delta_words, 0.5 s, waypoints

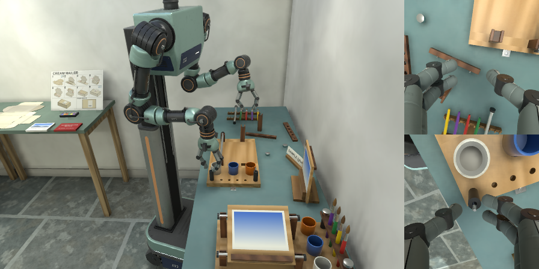R -7 675 947, 2 100 -1, 91 -2 -40, 25, tips 0 -21 145, 12 21 146, -12 21 146. L 211 574 1323, 12 97 -20, -99 12 1, 37, tips 0 28 145, 12 -26 147, -12 -26 147. Base. Camera 767, -3 48 88, 100 6 0

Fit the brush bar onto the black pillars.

R right 2 up 16 near 2 ccw 4 open 5t500497500i500502500m500501500 L right 14 down 1 away 6 cw 1 close 6t500496499i500504499m500504499 B500501500
